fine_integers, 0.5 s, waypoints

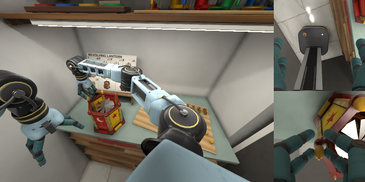R 605 -332 1025, -1 1 -100, -88 -48 0, 13, tips 19 -15 131, 19 15 131, -19 15 131, -19 -15 131. L 403 -81 1115, 0 0 -100, 0 -100 0, 112, tips 19 66 131, 19 -66 131, -19 -66 131, -19 66 131. Base. Head -60 39. Camera 98 -76 1458, 39 -67 -63, -86 -50 0
60452,-33243,102464,-26949,16047,174,1337,1852,-1481,13130,1857,1476,13125,-1857,1452,13090,-1857,-1549,13066,40275,-8053,111456,-31395,1,34,11170,1857,6611,13104,1857,-6610,13103,-1857,-6609,13103,-1857,6615,13101,0,0,0,-10435,6841

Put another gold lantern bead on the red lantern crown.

60414,-33216,102177,-26925,16075,149,2316,1852,-1982,13130,1857,1976,13125,-1857,1704,12987,-1857,-1710,13011,40260,-8064,111460,-31398,0,50,11170,1857,6611,13104,1857,-6610,13103,-1857,-6609,13103,-1857,6615,13101,9,7,3,-10409,6850
